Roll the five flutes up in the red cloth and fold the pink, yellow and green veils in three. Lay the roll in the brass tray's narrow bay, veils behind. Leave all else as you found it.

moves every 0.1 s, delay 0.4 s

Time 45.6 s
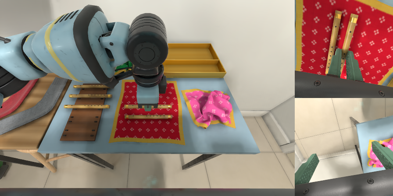C555 R591547272500600500400500501110e644528228 L500583300500600500501500600011e424536296 E500554

L500502500
hold
hold
L500500500
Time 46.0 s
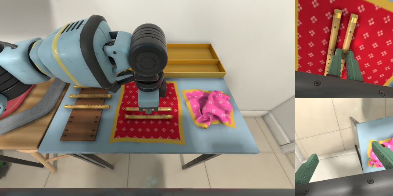C555 R591547272500600500400500501110e644528228 L501586300500600500501500600011e424537296 E500554

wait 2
L500500500500500500509
hold
L500500500500500500510
hold
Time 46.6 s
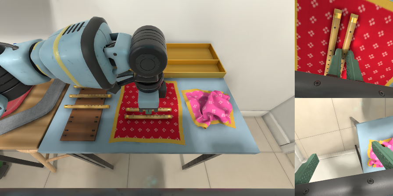C555 R591547272500600500400500501110e644528228 L500586300500600500501500600011e423538296 E500554

hold
hold
hold
hold
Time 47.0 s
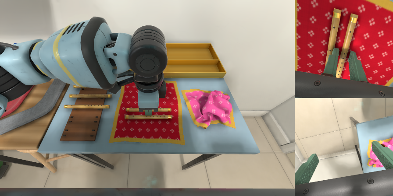C555 R591547272500600500400500501110e644528228 L500586300500600500501500600021e423538296 E500554

hold
L500500500500500500495
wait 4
L500497500
L500493500
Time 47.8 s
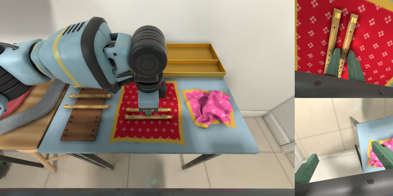C555 R591547272500600500400500501110e644528228 L500586300500600500501500600016e423538296 E500554

L500489500
L499488500500500500503
L496487500
L491486500500500500503
L478485501
L464485501500500501504e466491492
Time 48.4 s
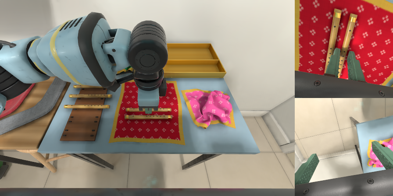C555 R591547272500600500400500501110e644528228 L500583300500600500501500600016e423536296 E500554

L453486502e457491488
L449488502e453495484
L448495502e452500480
L450501503499500500503
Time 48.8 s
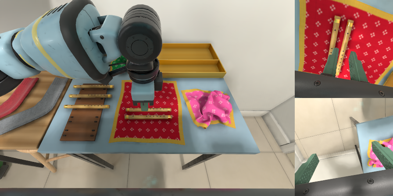C555 R591547272500600500400500501110e644528228 L496577301500600500501500600023e419534295 E500554

L450508503
L450512502
L458513502500500501500
L470513501
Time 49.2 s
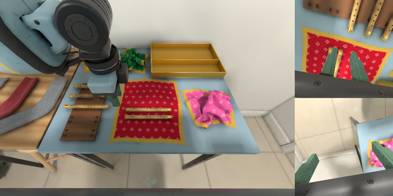C555 R591546272500600500400500501110e644528228 L474573302500600500501500600027e400531288 E500554

L484513501
L494512501
L498511500
L499510500e498501498
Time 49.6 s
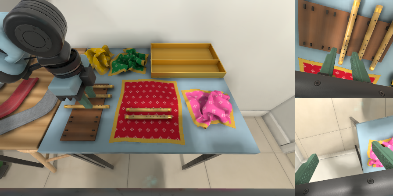C555 R591547272500600500400500501110e644528228 L454577303500600499501501600030e383535277 E500554

L500508500
L500505501
hold
L500501500
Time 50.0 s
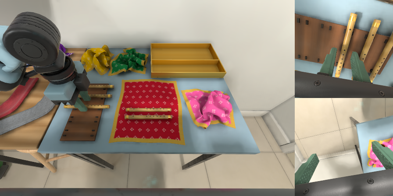C555 R591547272500600500400500501110e644528228 L450582303500600499501501600030e379538274 E500554

L500500500501500500493
hold
L500500500500500500500
hold
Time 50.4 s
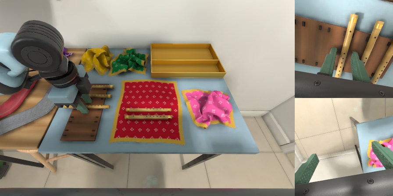C555 R591547272500600500400500501110e644528228 L449585303500600499501501600030e379538274 E500554

L500500500500500500492
hold
L500500500500500500494
hold
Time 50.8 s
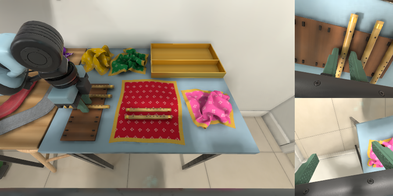C555 R591547272500600500400500501110e644528228 L449585303500600500501500600023e379538274 E500554

hold
hold
hold
hold
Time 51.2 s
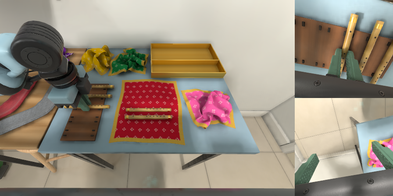C555 R591547272500600500400500501110e644528228 L449585303500600500501500600011e379538274 E500554

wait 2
L500494500
L501489500
L502485500
L503484499
L508485499
L516488498
L528489497
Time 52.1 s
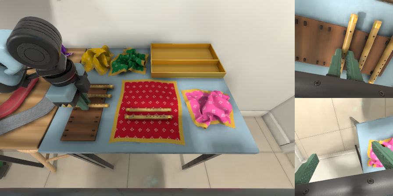C555 R591547272500600500400500501110e644528228 L450582303500600500501500600011e379537274 E500554

L539490496
L545491495e536491525
L546494494e538491523
L545497494
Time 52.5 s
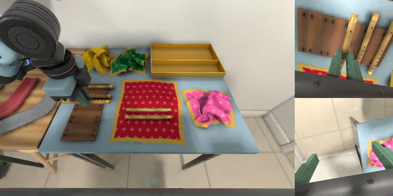C555 R591547272500600500400500501110e644528228 L453577303500600500501500600011e382535277 E500554

L545501494
L546504495
L546506495
L539507495
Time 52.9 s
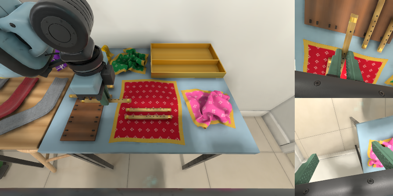C555 R591547272500600500400500501110e644528228 L471573301499600500501500600011e397531287 E500554

L530508496
L518510498e515502503
L508511500
L502512501
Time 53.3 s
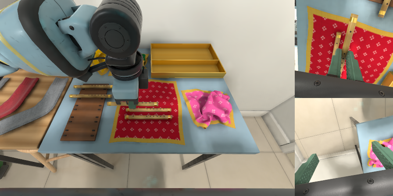C555 R591547273500600500400500501110e644528228 L491574298499600500501500600011e416532294 E500554

L501514500
L501511500
L500507500
L500504500
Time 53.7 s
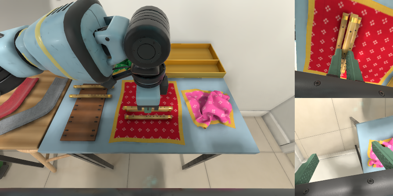C555 R591547272500600500400500501110e644528228 L500578297499600500501500600011e424533296 E500554

L500503500
L500502500
hold
hold
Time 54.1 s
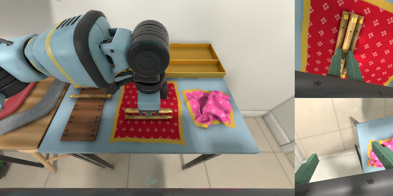C555 R591547272500600500400500501110e644528228 L500583297500600500501500600011e424536296 E500554

hold
L500500500
L500500500499500500503
hold
L500500500500500500500
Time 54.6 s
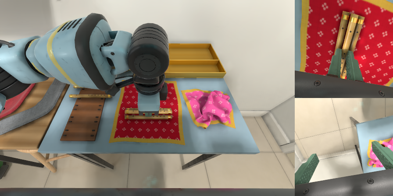C555 R591547272500600500400500501110e644528228 L500584297500600500501500600011e424536296 E500554

hold
hold
hold
L500497500500500500503
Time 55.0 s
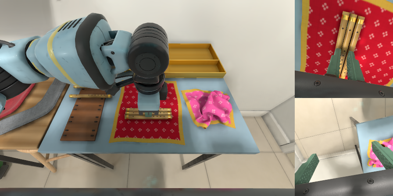C555 R591547272500600500400500501110e644528228 L500584297500600499501501600014e424536296 E500554

L500493500
L500489500
L499488500
L498489500
L495490502500500500504
L484490506
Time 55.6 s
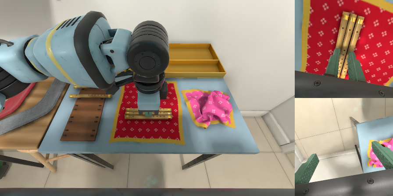C555 R591547272500600500400500501110e644528228 L500582297500600500501500600017e424536296 E500554

L471490509500500500504
L460490513e463495491
L454492516500500500503e458495487
L452495516e459499485
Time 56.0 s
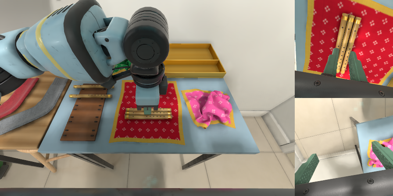C555 R591547272500600500400500501110e644528228 L499577297500600500501500600021e423533296 E500554

L454498515e460502483
L454504515e464503482
L453507516e463504479
L455511515
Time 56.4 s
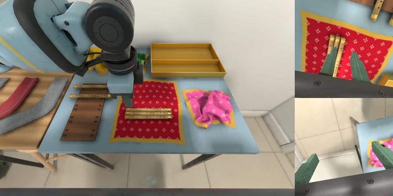C555 R591547272500600500400500501110e644528228 L484573303500600500501500600028e408531292 E500554

L460512514501500500500
L472512510
L484511506
L493511503
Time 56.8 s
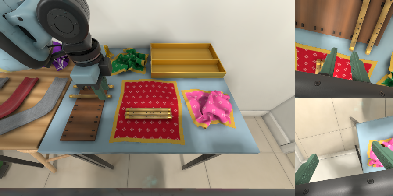C555 R591547272500600500400500501110e644528228 L463574310500600499501501600028e392532284 E500554

L497511501
L498510500
L499509500
L500507500
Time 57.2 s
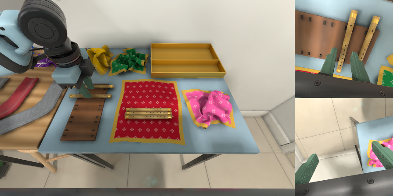C555 R591547272500600500400500501110e644528228 L451579314500600500501500600028e383536278 E500554

L500504500
L500502500
hold
hold
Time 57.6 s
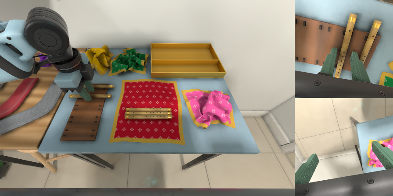C555 R591547272500600500400500501110e644528228 L450584314500600500501500600028e382538277 E500554

L500500500500500500493
hold
hold
hold
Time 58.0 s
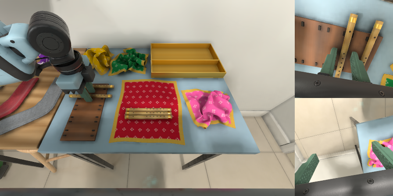C555 R591547272500600500400500501110e644528228 L450585314500600500501500600028e382538277 E500554

L500500500500500500493
hold
L500500500500500500494
hold
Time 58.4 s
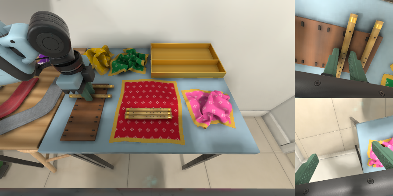C555 R591547272500600500400500501110e644528228 L450585314500600500501500600021e382538277 E500554

hold
hold
hold
hold
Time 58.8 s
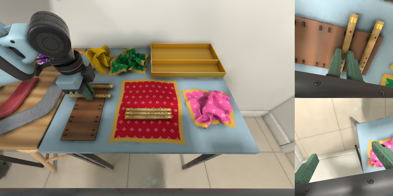C555 R591547272500600500400500501110e644528228 L450585314500600500501500600011e382538277 E500554

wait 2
L500494500
L501488499
L502484499
L503484499
L508485498e506490505
L517488496e511490509
L528489492
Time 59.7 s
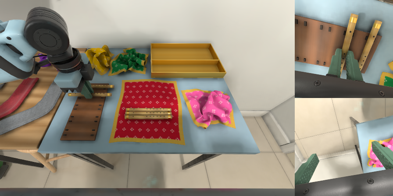C555 R591547272500600500400500501110e644528228 L450583314500600500501500600011e382537277 E500554

L538490488
L543492486
L545494486
L545497486
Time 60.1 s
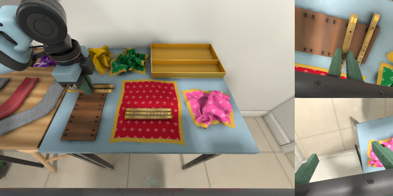C555 R591547273500600500400500501110e644528228 L454576313500600500501500600011e385534279 E500554

L544500486e536496516
L544504486e537496514
L545505486
L540507488
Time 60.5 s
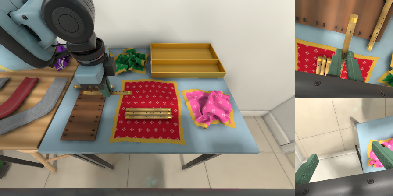C555 R591547272500600500400500501110e644528228 L471573308500600501501499600011e398532288 E500554

L532508490
L519510494
L509511498
L503513500
